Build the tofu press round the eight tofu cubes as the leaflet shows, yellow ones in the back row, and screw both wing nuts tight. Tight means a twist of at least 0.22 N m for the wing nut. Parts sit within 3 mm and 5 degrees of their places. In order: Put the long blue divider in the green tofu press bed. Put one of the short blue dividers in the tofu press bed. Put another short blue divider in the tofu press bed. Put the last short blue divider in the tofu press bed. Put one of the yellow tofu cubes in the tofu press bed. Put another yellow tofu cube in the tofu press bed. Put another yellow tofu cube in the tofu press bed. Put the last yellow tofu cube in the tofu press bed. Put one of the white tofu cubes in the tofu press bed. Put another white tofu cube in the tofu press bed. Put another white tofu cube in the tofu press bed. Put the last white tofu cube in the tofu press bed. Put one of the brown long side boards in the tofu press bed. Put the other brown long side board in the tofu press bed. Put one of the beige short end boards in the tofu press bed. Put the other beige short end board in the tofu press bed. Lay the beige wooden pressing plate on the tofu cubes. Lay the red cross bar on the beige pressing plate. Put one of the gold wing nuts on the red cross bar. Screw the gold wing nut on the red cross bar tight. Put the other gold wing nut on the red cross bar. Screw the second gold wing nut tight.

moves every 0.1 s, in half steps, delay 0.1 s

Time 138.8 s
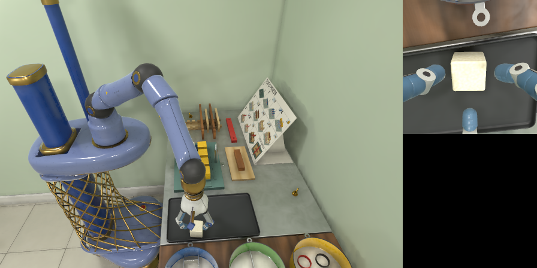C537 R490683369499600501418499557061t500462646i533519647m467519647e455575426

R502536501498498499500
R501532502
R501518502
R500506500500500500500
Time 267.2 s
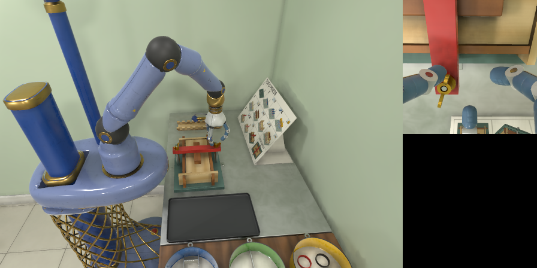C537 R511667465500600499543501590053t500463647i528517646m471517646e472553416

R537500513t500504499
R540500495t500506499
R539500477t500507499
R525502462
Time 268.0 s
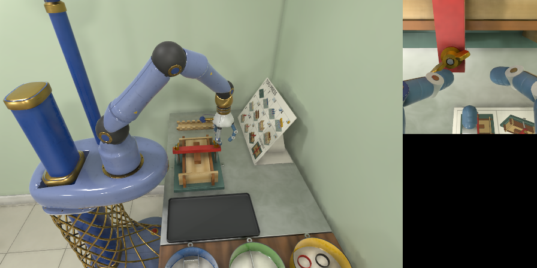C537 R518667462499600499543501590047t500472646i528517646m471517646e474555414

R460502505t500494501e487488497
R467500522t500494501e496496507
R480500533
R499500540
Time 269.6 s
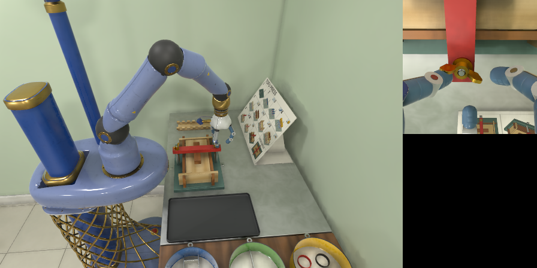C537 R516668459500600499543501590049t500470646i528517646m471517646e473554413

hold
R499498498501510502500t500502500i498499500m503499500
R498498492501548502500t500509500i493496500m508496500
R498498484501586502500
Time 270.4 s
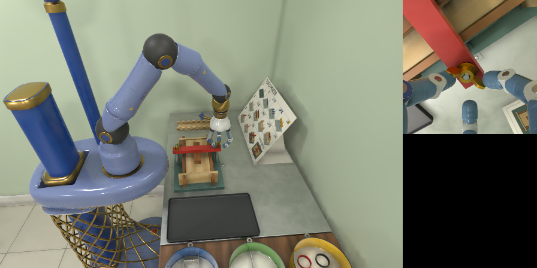C537 R515668456499600500591501541029t500476645i519511645m481511645e469551417

R487500491500608500500t500512495i482490490m514492492
R486500494502608501500t500512495i486490492m506498498
R488500495500608500500t500509497i489490494m501502502
R488502495500602500500t500506499i493490496m499504504
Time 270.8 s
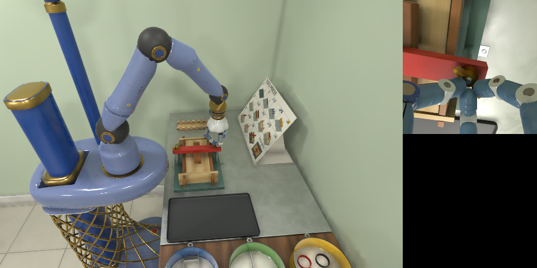C537 R512668455499600501594501465002t500487642i509508641m498500636e464547422

R491502496500578500500t500502500i497492498m494506506
R493502496501554502500t500500501i500494499m491507507
R493504498501540502500t500498501i500497499m491506505
R494504502498538501500t500496501i499501500m492503503
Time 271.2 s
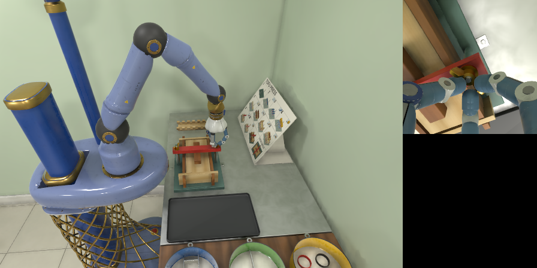C537 R511667455500600502559501419008t500486644i514506644m494504641e461546426

R494504502498538501500t500495502i498503501m494502502e498500507
R495504504500538500500t500494502i499504501m495502502
R497502503500538500500
R497502505501538502500t500493503i498504500m497502501
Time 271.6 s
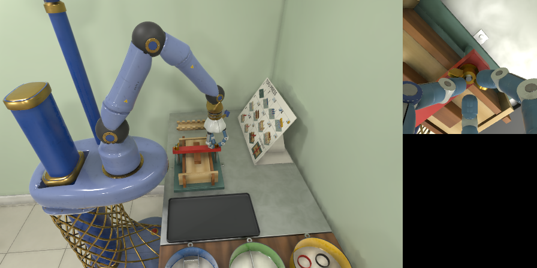C537 R510667455501600501534501406017t500487643i519506646m486508645e460545427

R499502504501538502500
R499502504500538500500i497504500m498502501
R500502506500538500500t500492503
R502502506500540500500
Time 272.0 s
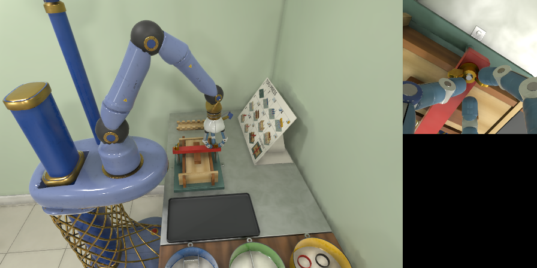C537 R509667455501600501507501400021t500487643i523506646m483510646e459545430

R504502505500540500500m499500500
R504502505500540500500m499500500
R505502505500540500500
R505502505500536500500
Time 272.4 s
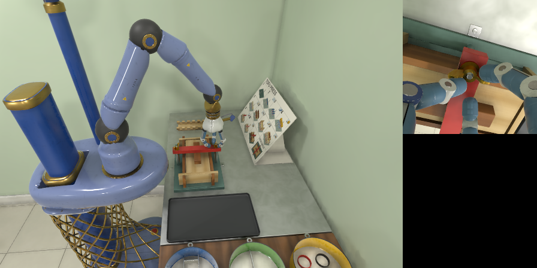C537 R508667456501600501480501402023t500487643i526505646m482510646e458545432

R507502504500522500500
R509502502
hold
hold
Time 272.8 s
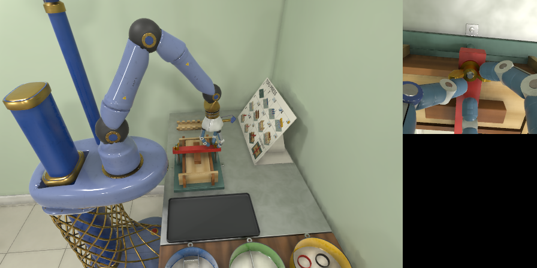C537 R508667457502600500464501407024t500488642i528504647m482510646e457545434

R514504498499488504500i494502500
R518500497499478504500t500490504m499501500
R514478498499482504500t500484504i499504500m494503500
R507450502t500477504i507508499m488507500
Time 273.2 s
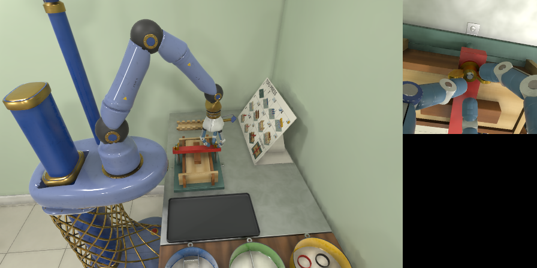C537 R508667456499600500474500403024t500487643i526505647m482511646e458545433

R504426505500498500500t500470503i513512499m484509500
R499416502t500477501i512514500m485509500
R498412499t500489500i507510500
R499414498t500497500m495503500
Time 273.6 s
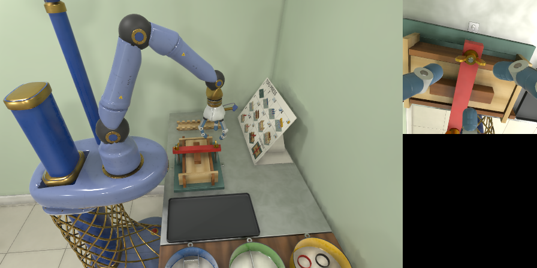C537 R509652457499600500475500403066t500457646i536518646m466520646e451541430

R500428500t500501500
R500446500
R500470500
hold
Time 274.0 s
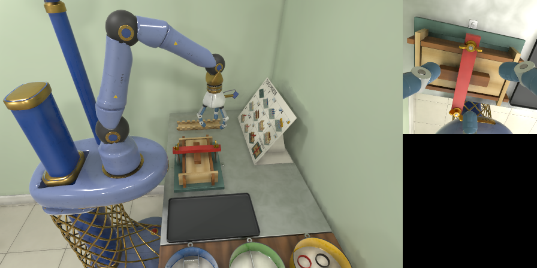C537 R509638457499600500475500403070t500457646i537521646m463521646e443538428

hold
hold
hold
hold
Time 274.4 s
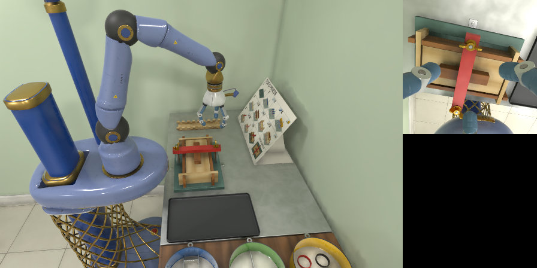C537 R509638457499600500476499403070t500457646i537521646m463521646e443538428

hold
hold
hold
hold
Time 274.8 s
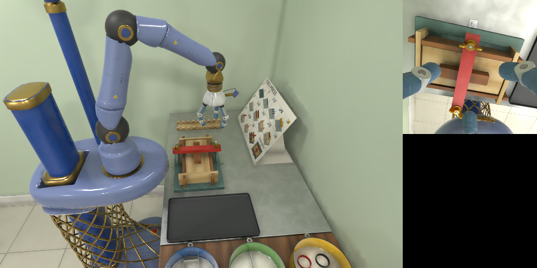C537 R509638457499600500476499403070t500457646i537521646m463521646e443538428

hold
hold
hold
hold
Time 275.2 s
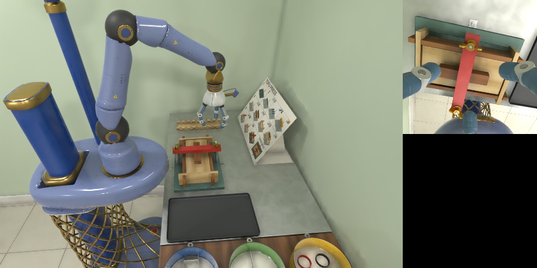C537 R509638457499600500476499403070t500457646i537521646m463521646e443538428

done
